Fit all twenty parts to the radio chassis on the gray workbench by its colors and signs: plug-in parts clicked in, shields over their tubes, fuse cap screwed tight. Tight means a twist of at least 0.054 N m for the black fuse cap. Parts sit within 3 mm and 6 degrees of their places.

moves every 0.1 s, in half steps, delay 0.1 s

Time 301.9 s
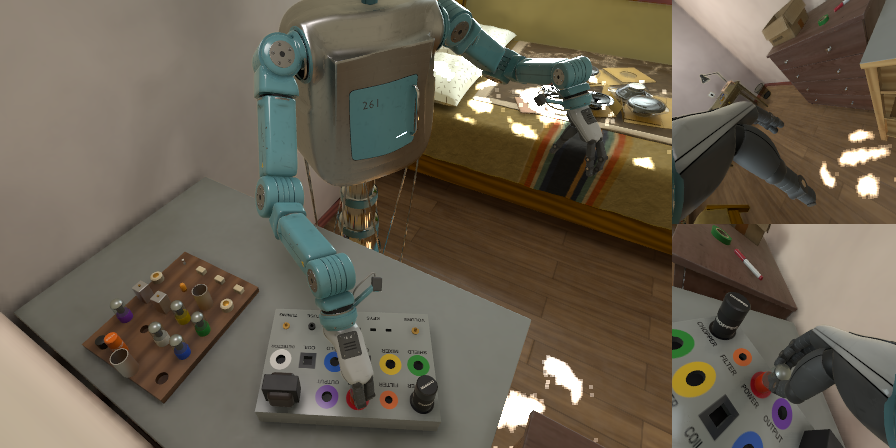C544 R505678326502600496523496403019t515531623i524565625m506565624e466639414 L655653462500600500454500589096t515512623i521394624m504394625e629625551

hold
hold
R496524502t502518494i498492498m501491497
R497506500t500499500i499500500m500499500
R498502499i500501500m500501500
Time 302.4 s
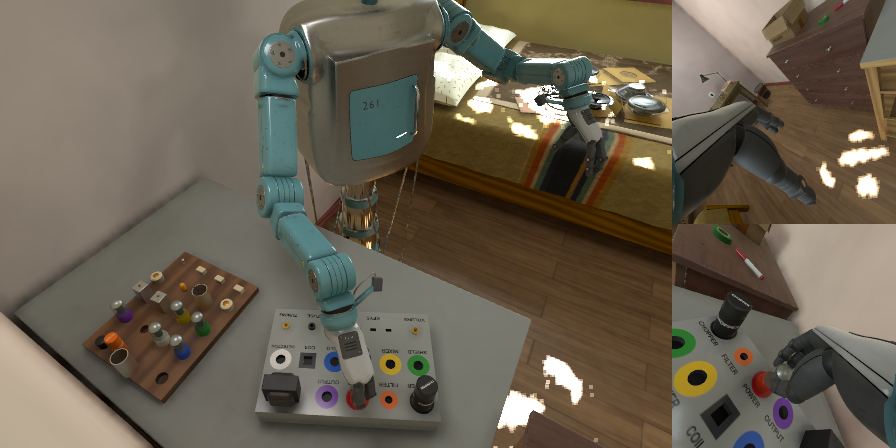C544 R505678326501600497523497403019t514531623i525564625m505566624e466639414 L655654462500600500454500589096t515512623i521394624m504394625e629626551

R497502500502500501500t500499500i500501500
R497500500t500499500i500502500m500502500
R497496500t500498500i500503500m500502500
R498476499t500492500i499507500m500507500
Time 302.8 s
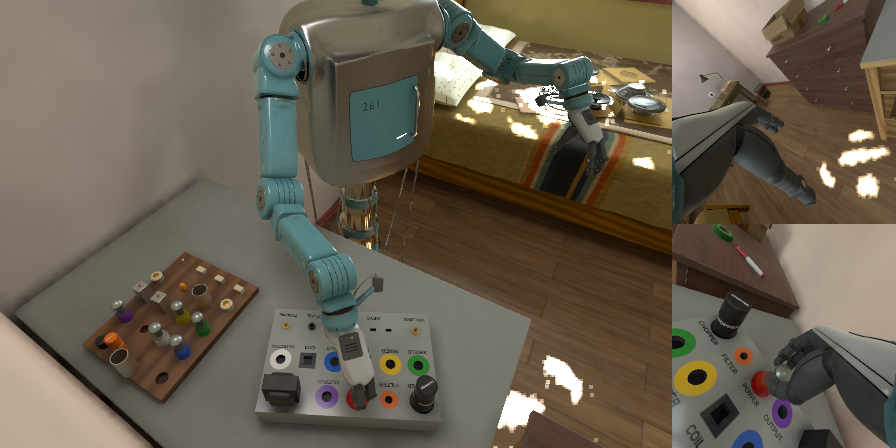C544 R505678326501600498524498403024t514528624i525566625m505568625e466639414 L655653462500600500454500589096t515512623i521394624m504394625e629625551

R494450501i499507500m501506501
R477426507500506500500t501495501i499504500m501503501
R451418515500512500500
R415432526500518500500m501499500
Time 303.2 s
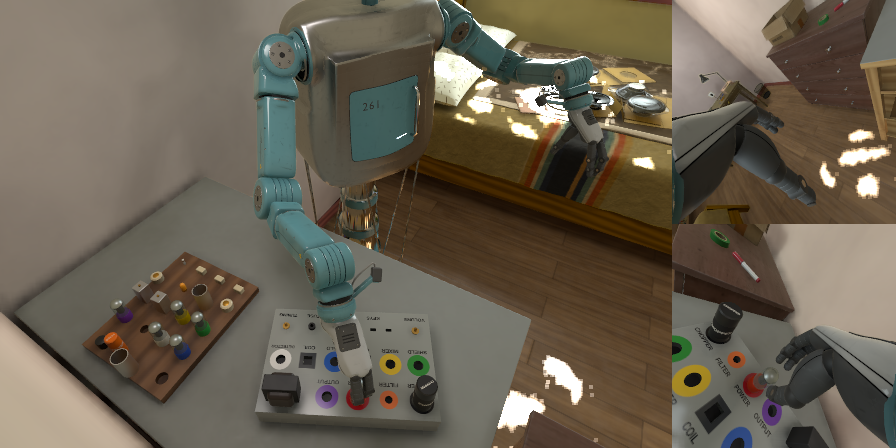C544 R503669326500600498522498402037t514521624i524573625m505574625e464638413 L655653461500600500454500589096t515512623i521394624m504394625e629625551

R388454535501524498500i500499500
R373472541503526500500
R370484544502528501500
R369494546502528501500
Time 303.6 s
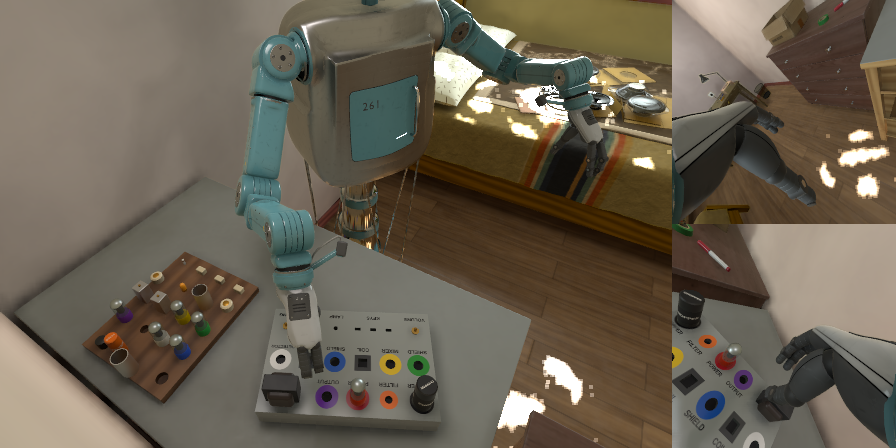C544 R482657333501600498506498400037t515521625i524573625m506573625e451640417 L655653461500600500454500589096t515512623i521394624m504394625e629625551

R368500548502528501500
R368502548503530500500
R370504549503530500500
R370504549502528501500
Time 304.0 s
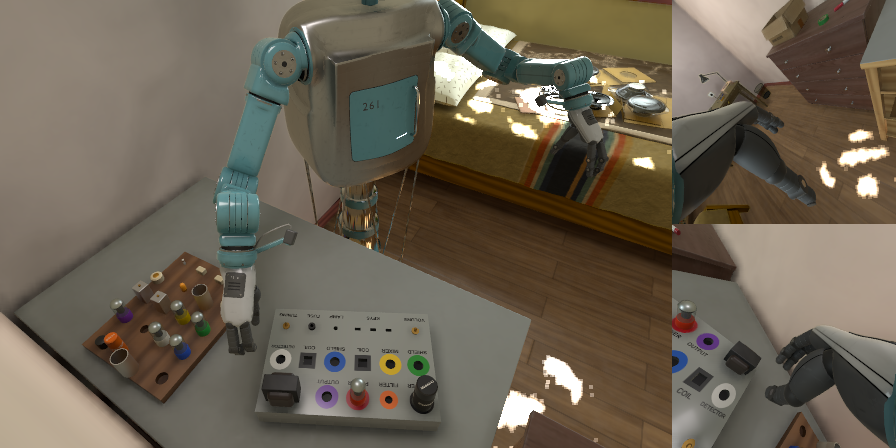C544 R451656344501600499483499402037t515521625i524573625m506573625e434643431 L655653461500600500454500589096t515512623i521394624m504394625e629625551

R371504550502528501500
R373504551502528501500
R373504551502528501500
R372506553502530501500
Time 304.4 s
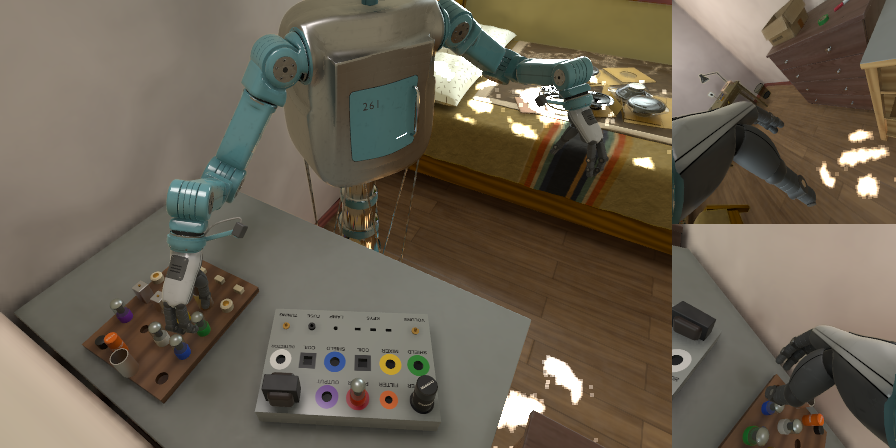C544 R427657354501600500466500406037t515521625i524573625m506573625e428643440 L655653461500600500454500589096t515512623i521394624m504394625e629625551

R373506554502530501500
R375510555502528501500
R376516557502528501500
R376524557500528500500
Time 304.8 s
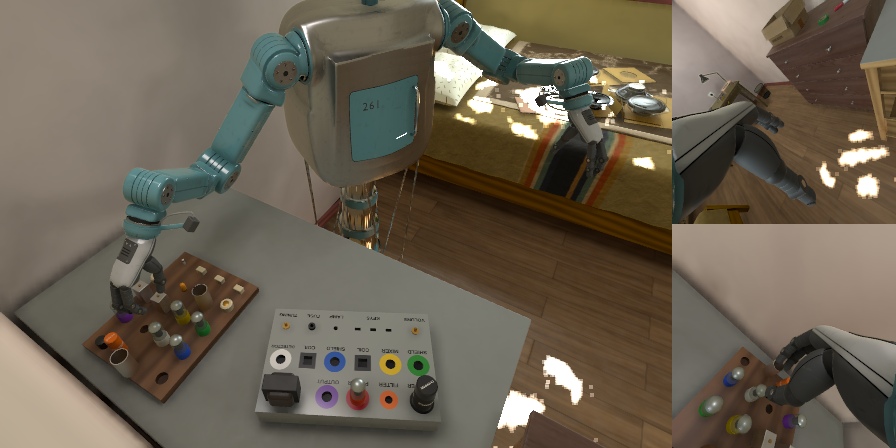C544 R400658365501600500447500415037t515521625i524573625m506573625e422643449 L655653461500600500454500589096t515512623i521394624m504394625e629625551

R382534556500528503500
R397554550500524503500
R417570540502518501500
R451564525502512501500
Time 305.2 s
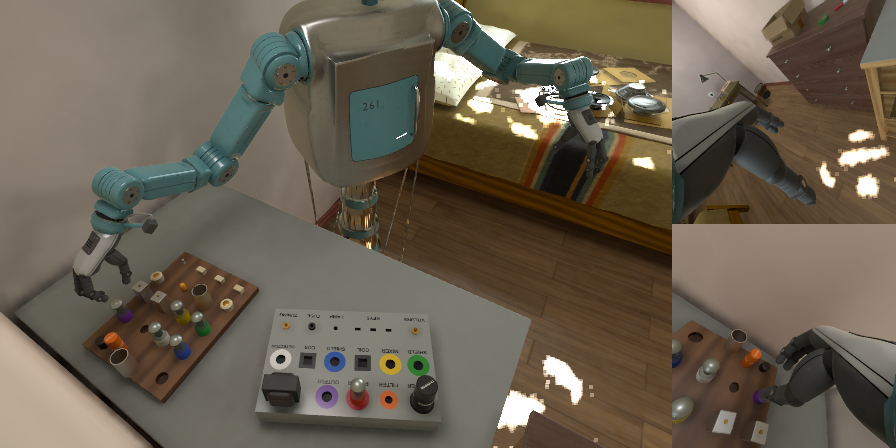C544 R375666376501600500431500427037t515521625i524573625m506573625e420643456 L655653461500600500454500589096t515512623i521394624m504394625e629625551

R480548510
R497526500
R501512498
hold
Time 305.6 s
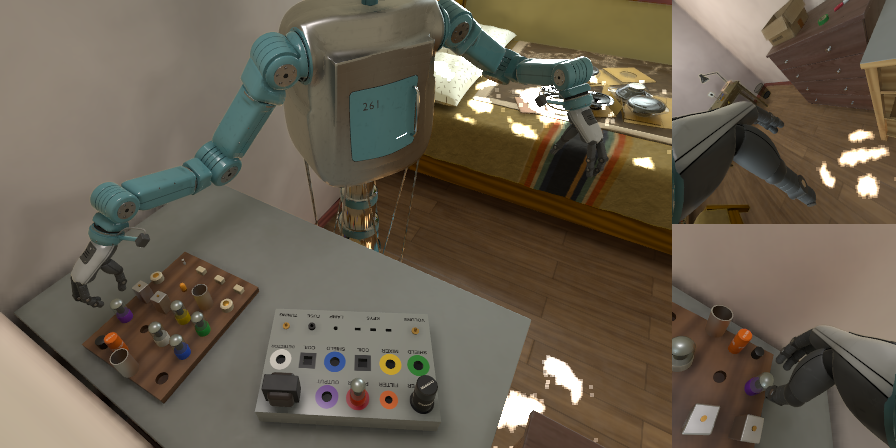C544 R369676380500600501428501431037t515521625i524573625m506573625e421644457 L655653461500600500454500589096t515512623i521394624m504394625e629625551

hold
hold
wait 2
R503526500498500499500
R503550500
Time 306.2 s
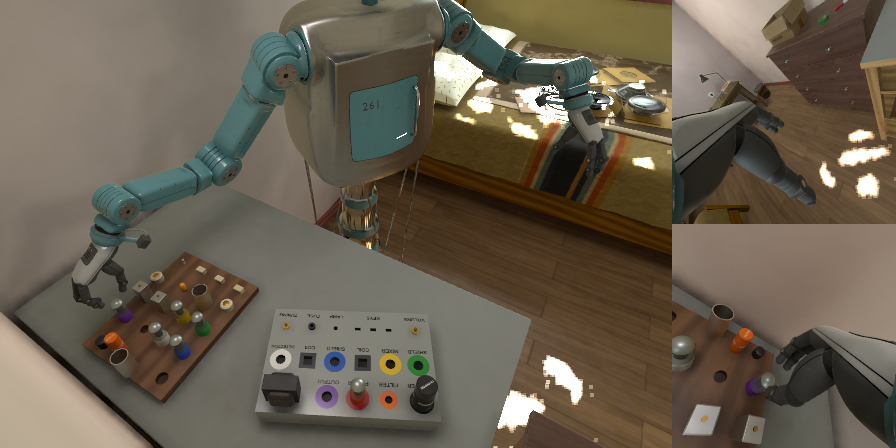C544 R369677380500600500428500431037t515521625i524573625m506573625e422644457 L655653461500600500454500589096t515512623i521394624m504394625e629625551

R503550500
R500532500
R500516500
hold
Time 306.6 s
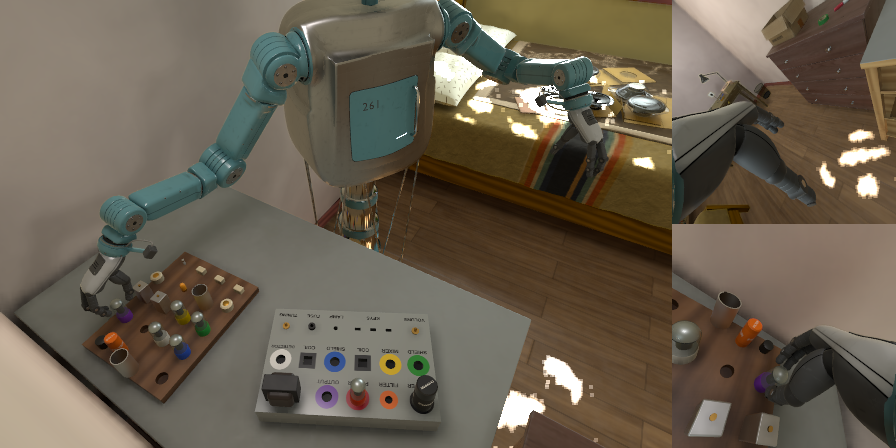C544 R369685380501600500428501431037t515521625i524572625m506573625e424646458 L655653461500600500454500589096t515512623i521394624m504394625e629625551

hold
Rt500504500i500498500m500497500
Rt500509500i500492500m500491500
Rt500512500i500488500m500488500
Rt500504499i499498500m500498499
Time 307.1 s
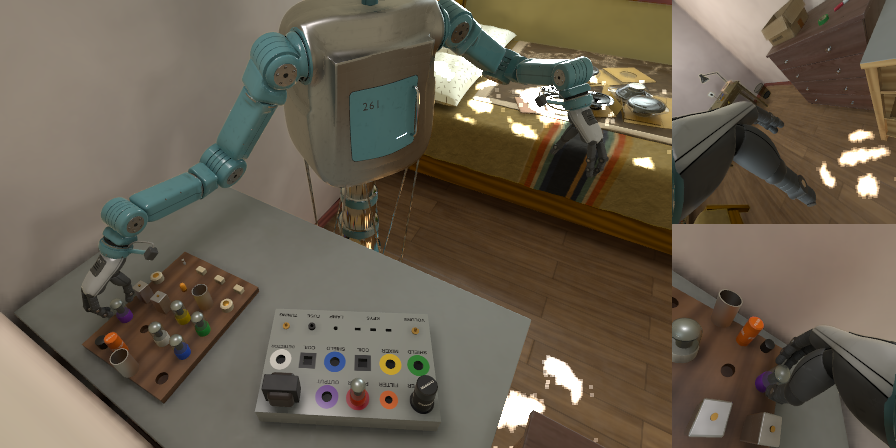C544 R369686380501600500428500431031t515524625i524570625m506570625e424646458 L655653461500600500454500589096t515512623i521394624m504394625e629625551

Rt501515495i499495498m500494497
Rt503527489i498491496m499489494
R500498500t504532487i498485495m499484493
R500478500t503530487m499483493
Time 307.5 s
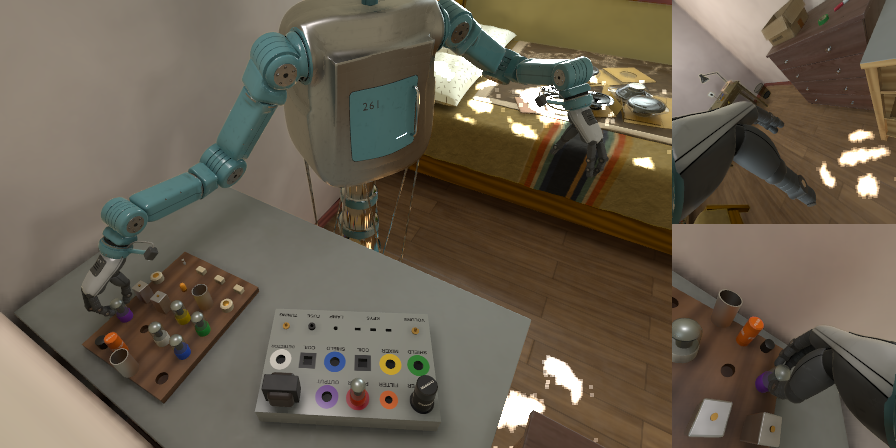C544 R369686380501600500428500431021t515531624i524566625m506567625e424646458 L655653461500600500454500589096t515512623i521394624m504394625e629625551

R504454498t503531487i497483494m499482492
R523426490500494500500e483488499
R545412477500490500500t503532486m500482492e482486494
R572416465500484500500t503534485i498483494m500482492
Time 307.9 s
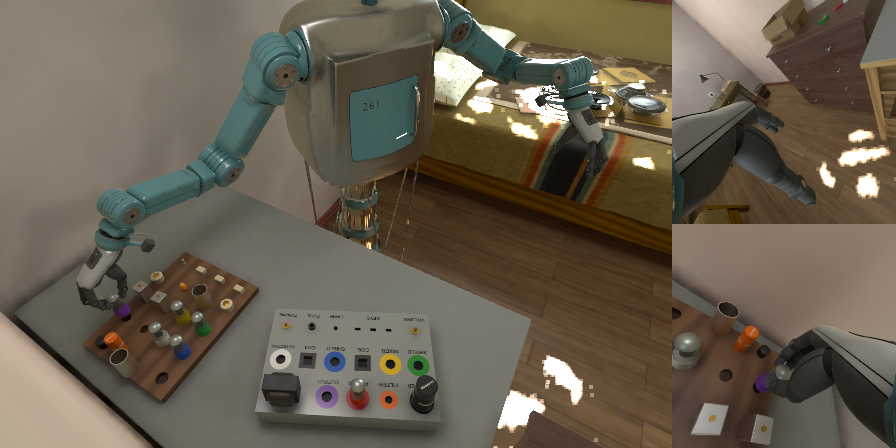C544 R371677379501600500429500430019t516531624i523565625m505566625e422645458 L655653461500600500454500589096t515512623i521394624m504394625e629625551

R592432455500480500500
R604448449500476500500
R611460447500476500500
R613468448501474498500
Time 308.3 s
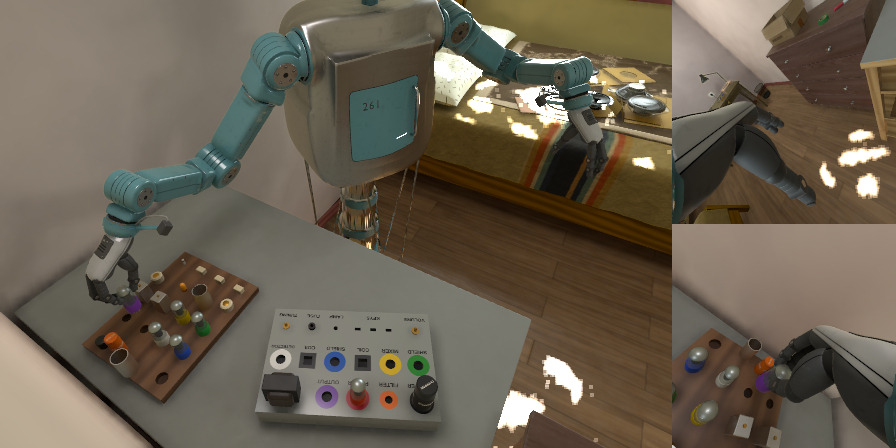C544 R389662370500600500439500421019t516531624i524565625m505566625e422643453 L655653461500600500454500589096t515512623i521394624m504394625e629625551

R614474446501474498500
R616478447500474500500
R616484447498474499500
R617486449500474497500
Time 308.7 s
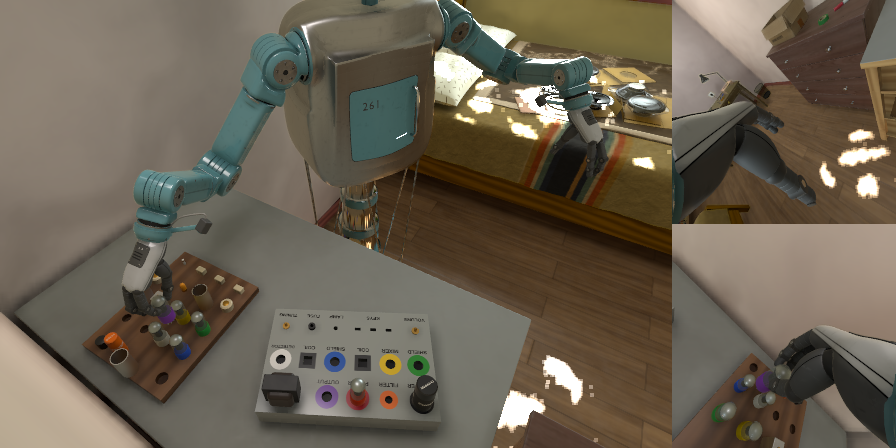C544 R413656359500600500455500411019t516531624i524565625m505566625e424643444 L655653461500600500454500589096t515512623i521394624m504394625e629625551

R618488447500474497500
R618490447498474499500
R619492450500474500500t502533485
R618496451500474500500
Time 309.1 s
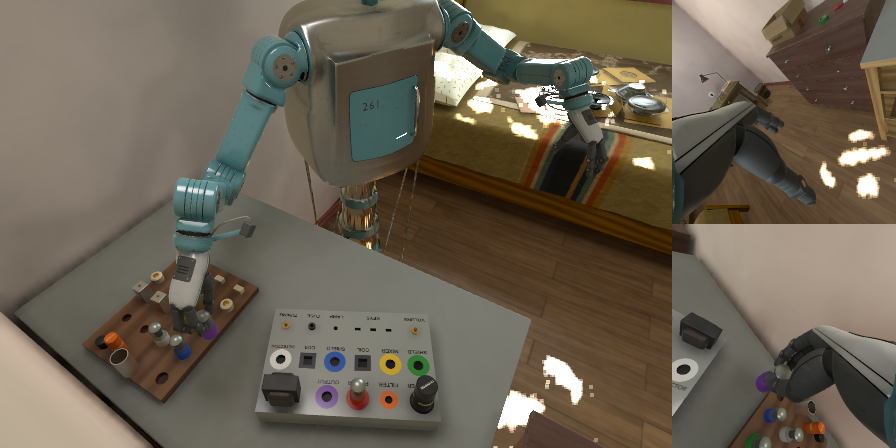C544 R438654348500600500472500404019t516531624i524565625m505566625e430641433 L655653461500600500454500589096t515512623i521394624m504394625e629625551

R619498450500474497500
R620504451500474497500
R619512453498474499500
R616524453498476499500
